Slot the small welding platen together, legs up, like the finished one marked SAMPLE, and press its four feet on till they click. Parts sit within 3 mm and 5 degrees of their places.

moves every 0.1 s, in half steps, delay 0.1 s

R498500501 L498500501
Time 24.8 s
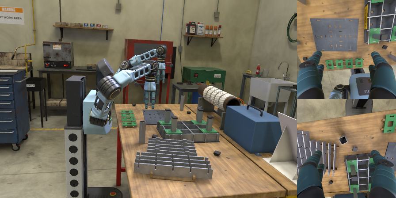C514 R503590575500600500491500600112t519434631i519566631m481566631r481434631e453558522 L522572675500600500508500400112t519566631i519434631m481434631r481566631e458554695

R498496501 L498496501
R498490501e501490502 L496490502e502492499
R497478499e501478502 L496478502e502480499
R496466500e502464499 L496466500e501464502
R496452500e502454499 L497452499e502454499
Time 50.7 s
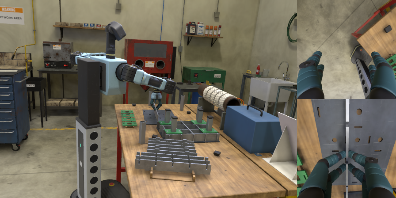C514 R519634697500600500600500509000t519494630i519508630m481508630r481494630e534572622 L407594781500600500585500448112t519566631i519434631m481434631r481566631e347546734

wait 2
R496508497500500496500
R494520496501498493500r500534474
R492524497
R495516498500498496500
R496506497
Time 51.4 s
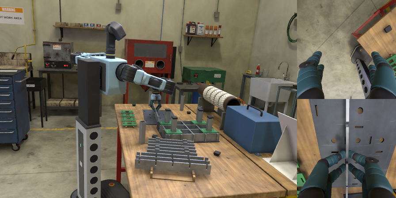C514 R518637697503600500599497510000t519494630i519508630m481508630r481494630e533573622 L407594781500600500585500448112t519566631i519434631m481434631r481566631e347546734

R496500495
R494498496
R494496496
R494496496
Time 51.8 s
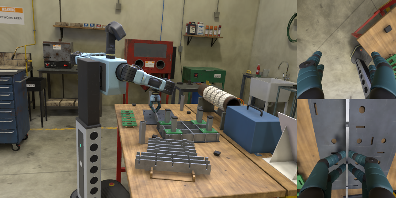C514 R518639697503600500599497510000t519494630i519508630m481508630r481494630e533574623 L407594781500600500585500448112t519566631i519434631m481434631r481566631e347546734

R494496496
R498498496
R501500497
R504502498
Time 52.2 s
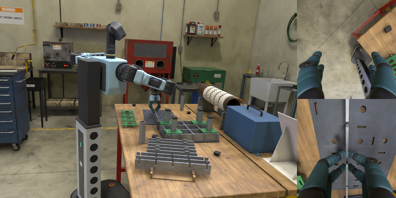C514 R517639697504600500599496510000t519494630i519508630m481508630r481494630e533574623 L407594781500600500585500448112t519566631i519434631m481434631r481566631e347546734

hold
hold
R501498497
hold
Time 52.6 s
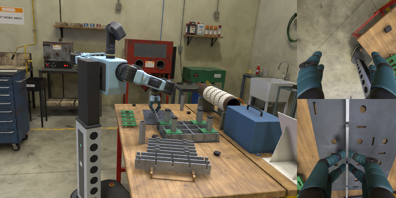C514 R517640697503600500599497510000t519494630i519508630m481508630r481494630e533574623 L407594781500600500585500448112t519566631i519434631m481434631r481566631e347546734

hold
Rt500514493i500478488m500478488r500519490
Rt500501500i500501500m500500501r500499500
Rt500498500i500502500m500502500r500498500
R501496497t500496500i500504500m500504500r500496500
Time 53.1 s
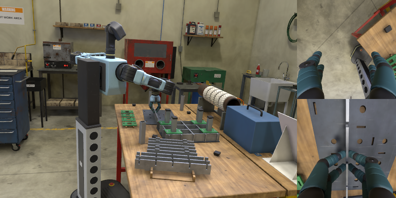C514 R518639697503600500599497510001t519493631i519510631m481510631r481492631e533574623 L407594781500600500585500448112t519566631i519434631m481434631r481566631e347546734

R501482497t500493500i500505500m500505499r500494500
R502462495t500492500i500505500m500506500r500493500
R505434482500498500500t500495500i500503500m500503500r500495500
R510414464500494500500
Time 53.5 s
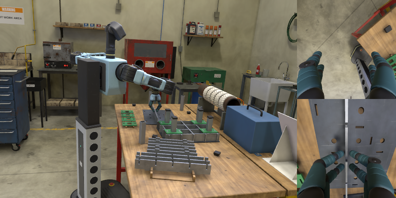C514 R518636697504600500599496510013t519485631i519515631m481515631r481486631e533574622 L407594781500600500585500448112t519566631i519434631m481434631r481566631e347546734

R520410431500488500500e531456436
R530418401500482500500e534456404
R539430377498478501500e530458382
R540436366498476501500
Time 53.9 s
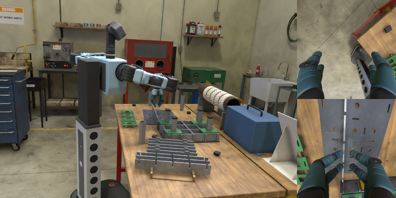C514 R521623686504600501598496517015t519485630i519516631m481515631r481484631e537568614 L407594781500600500585500448112t519566631i519434631m481434631r481566631e347546734

R538440362496474502500
R538440362496474502500
R535440361496474502500
R534440362496474502500
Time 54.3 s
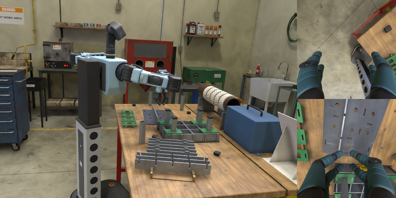C514 R528613665503600502595496531015t519485630i519516631m481515631r481484631e539562592 L407594781500600500585500448112t519566631i519434631m481434631r481566631e347546734

R532440358496474502500
R530444359496472502500
R530456355496472502500
R528470351498472501500
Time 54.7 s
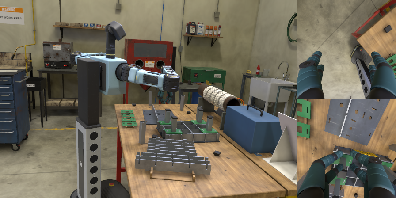C514 R533603643503600502590496544015t519485630i519516631m481515631r481484631e533556569 L407594781500600500585500448112t519566631i519434631m481434631r481566631e347546734

R527484347498472501500
R524492347496470502500
R521496346496470502500e371472398
R520498346496470502500e369478416
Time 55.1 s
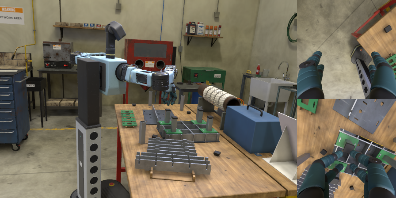C514 R537600619502600502581497558015t519485630i519516631m481515631r481484631e517551547 L407594781500600500585500448112t519566631i519434631m481434631r481566631e347546734

R517500346498470501500e365484432
R514502345498470501500
R512504344498470501500
R510506345498470501500
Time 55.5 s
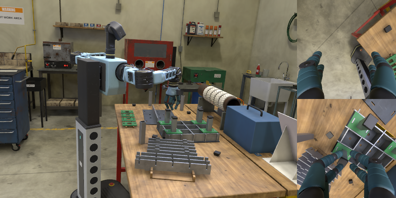C514 R540600595502600502571497571015t519485630i519516631m481515631r481484631e495548535 L407594781500600500585500448112t519566631i519434631m481434631r481566631e347546734

R506512346496470500500
R504518347496470500500e409496490
R502526346496470500500
R500532347498468501500
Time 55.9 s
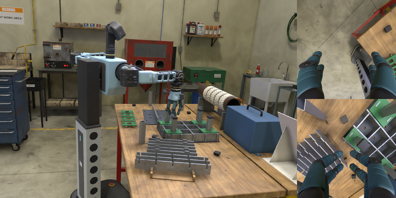C514 R542602571501600502558498581015t519485630i519516631m481515631r481484631e477546531 L407594781500600500585500448112t519566631i519434631m481434631r481566631e347546734

R498534348498468501500
R494536350498470501500
R492536349496470500500e465508501
R487536349496470500500
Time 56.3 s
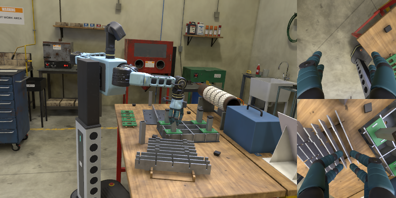C514 R541608547500600502543498590015t519485630i519516631m481515631r481484631e467546531 L407594781500600500585500448112t519566631i519434631m481434631r481566631e347547734

R486536349496468500500
R484538350497468499500
R481538349497470499500
R477536351497470499500
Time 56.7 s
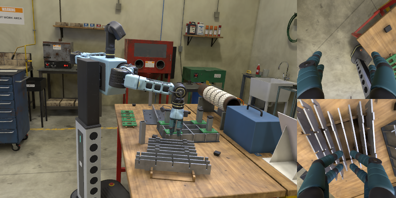C514 R539614523500600502527498596015t519485630i519516631m481515631r481484631e464547531 L407594781500600500585500448112t519566631i519434631m481434631r481566631e347546734

R476536356496470500500
R474538368496472500500
R480542394496478500500
R485546423496484500500
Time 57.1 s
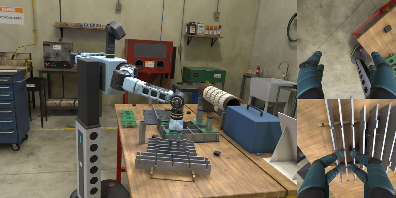C514 R536619501500600502511498599015t519485630i519516631m481515631r481484631e467550531 L407594781500600500585500448112t519566631i519434631m481434631r481566631e347546734

R488544452496490500500
R494540474
R497526488
hold
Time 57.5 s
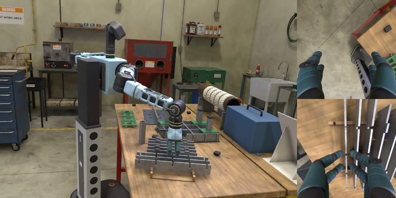C514 R534626493500600501506499600015t519485630i519516631m481515631r481484631e470553531 L407594781500600500585500448112t519566631i519434631m481434631r481566631e347546734

hold
hold
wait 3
R500500504
hold
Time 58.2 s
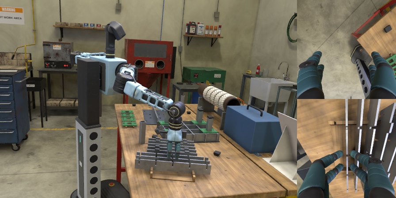C514 R534628493500600500506500600015t519485630i519516631m481515631r481484631e470553531 L407594781500600500585500448112t519566631i519434631m481434631r481566631e347546734

hold
hold
R500500500
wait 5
R503514501500498500500
R505528502
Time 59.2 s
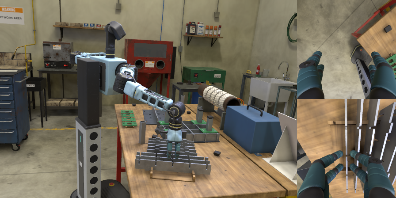C514 R534628493500600500506500600015t519485630i519516631m481515631r481484631e470553531 L407594781500600500585500448112t519566631i519434631m481434631r481566631e347546734

R505540502
R505542502t500503500i500496500m500496500r500504500
R501540502
R500536500t500503500i500496500m500496500
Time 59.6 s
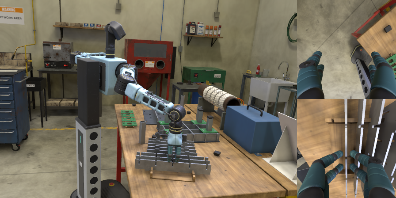C514 R535633493500600500505500600014t519485630i519515631m481515631r481485631e472555531 L407594781500600500585500448112t519566631i519434631m481434631r481566631e347546734

R500524500t500503500i500496500m500496500r500504500
Rt500503500i500496500m500496500
Rt500503500i500496500m500496500r500504500
Rt500504500i500496500m500495500r500504500
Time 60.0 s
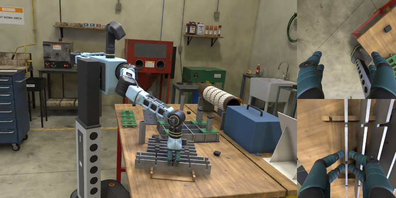C514 R535638493500600500505500600005t519489630i519510631m481510631r481490631e473557531 L407594781500600500585500448112t519566631i519434631m481434631r481566631e347546734

Ri500501500m500501500r500499500
Rt500508496i500485493m500485493r500514493
Rt500518490i500471481m500471481r500529482
Rt500525483i500461469m500461469r500538471
Rt500524484i500463471m500463470r500536472
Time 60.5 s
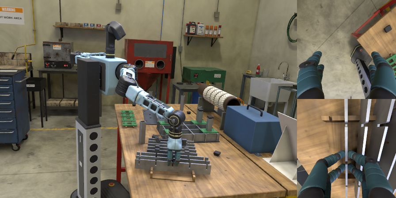C514 R535638493500600500505500600000t519492630i519508631m481507631r481492630e473557531 L407594781500600500585500448112t519566631i519434631m481434631r481566631e347546734

R499496503t500523485
R499480503
R499458503e490488498
R501424506e481478498
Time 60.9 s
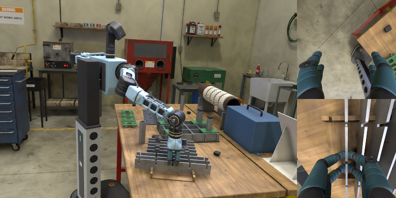C514 R535637493500600500505500600000t519493629i519507630m481507630r481493630e473557531 L407594781500600500585500448112t519566631i519434631m481434631r481566631e347546734

R503396516500502500500
R510380540500508500500
R519380568500516500500
R527398598500522500500
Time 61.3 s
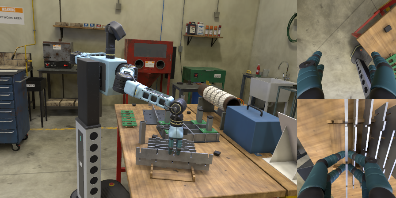C514 R536622496500600500507500600000t519493629i519507630m481507630r481493630e470553531 L407594781500600500585500448112t519566631i519434631m481434631r481566631e347546734

R532420622502526499500
R529434635502530499500
R526442643503530501500
R520444643503532501500e503488501
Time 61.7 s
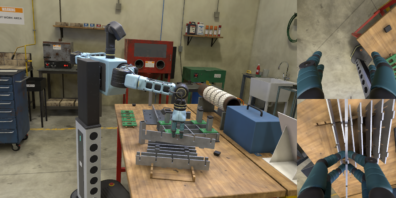C514 R541609515500600499521501598000t519493629i519507630m481507630r481493630e466547531 L407594781500600500585500448112t519566631i519434631m481434631r481566631e347546734

R516444645503532501500
R514444644504532498500
R510446646504530498500
R505452649504530500500
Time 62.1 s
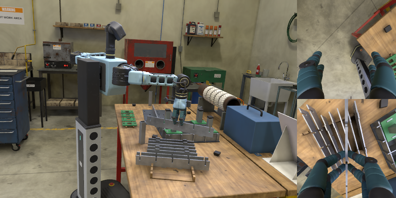C514 R544601537500600500538500593000t519493629i519507630m481507630r481493630e467545531 L407594781500600500585500448112t519566631i519434631m481434631r481566631e347546734

R498458649503532501500e538496500
R495464651503532501500e547500500
R490468651502532499500e556504502
R486472651504530498500e564504505
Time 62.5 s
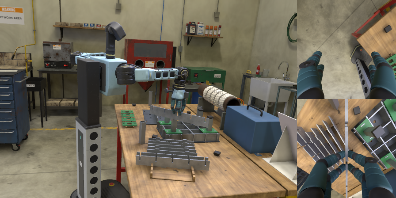C514 R544595561501600500553500585000t519493629i519507630m481507630r481493630e473543531 L407594781500600500585500448112t519566631i519434631m481434631r481566631e347547734

R481474651504530500500e575504508
R477480651504530500500e587508514
R472486651503530501500
R468492651503530501500
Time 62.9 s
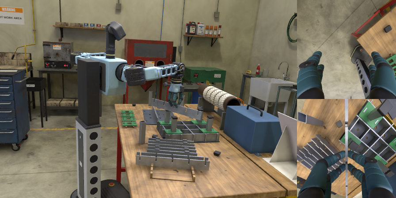C514 R542592585501600500567499575000t519493629i519507630m481507630r481493630e484544532 L407594781500600500585500448112t519566631i519434631m481434631r481566631e347546734

R464494651502530499500
R461496650502530499500
R456496650504530498500
R453496647504530500500
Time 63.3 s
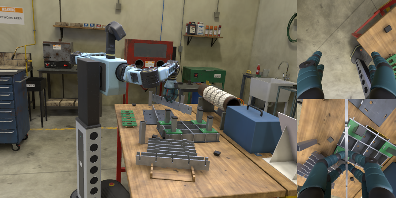C514 R537592609502600499578499562000t519493629i519507630m481507630r481493630e503546538 L407594781500600500585500448112t519566631i519434631m481434631r481566631e347546734

R448494647504528500500
R447494643503528501500e622538630
R443494645503528501500e609532643 Le499498498
R439496642502528499500e593522653
